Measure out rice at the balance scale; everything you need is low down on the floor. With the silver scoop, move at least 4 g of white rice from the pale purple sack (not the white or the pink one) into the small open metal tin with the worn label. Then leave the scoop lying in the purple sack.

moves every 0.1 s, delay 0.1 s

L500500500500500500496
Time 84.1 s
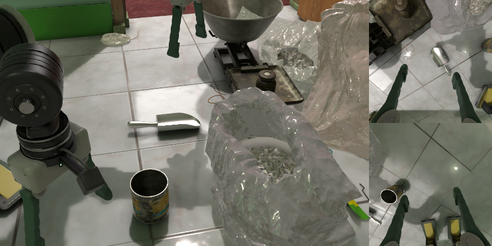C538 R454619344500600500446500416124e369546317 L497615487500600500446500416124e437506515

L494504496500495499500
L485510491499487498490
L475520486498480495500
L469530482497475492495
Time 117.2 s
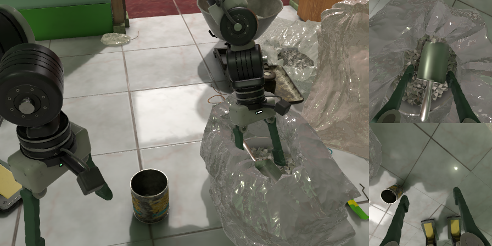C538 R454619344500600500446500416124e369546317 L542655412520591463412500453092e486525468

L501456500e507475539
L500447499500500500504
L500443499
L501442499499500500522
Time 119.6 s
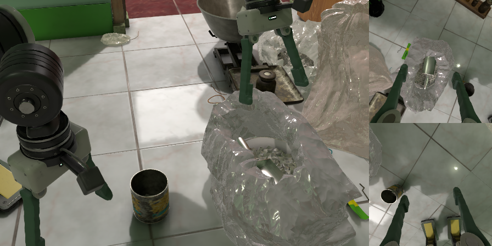C538 R454619344500600500446500416124e369546317 L542603412520591463412500452124e492496497

hold
hold
hold
hold
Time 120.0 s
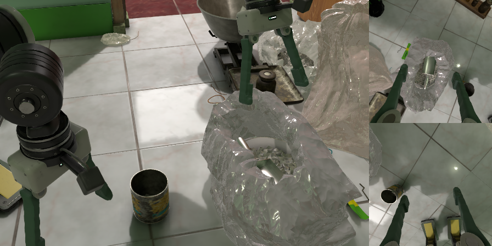C538 R454619344500600500446500416124e369546317 L542603412520591463412500452124e492496497

done
